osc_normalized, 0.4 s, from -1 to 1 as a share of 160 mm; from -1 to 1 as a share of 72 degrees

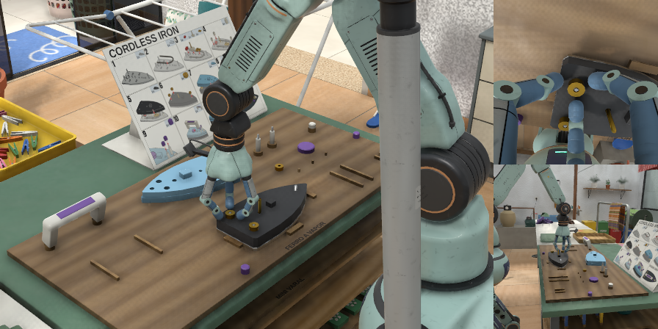R 391 58 65, 0 0 -100, -29 -96 0, 32, tips 0 -24 146, 21 12 146, -20 12 146. Base. Camera -476 990 912, 57 -65 -50, -75 -66 0

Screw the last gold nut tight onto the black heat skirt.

[0.063, -0.206, 0.142, -0.001, -0.001, 0.485, 0.83, 0.000, 0.065, -0.022, -0.079, -0.048, -0.030, 0.080, -0.048, -0.031, 0.000, 0.000, 0.000]
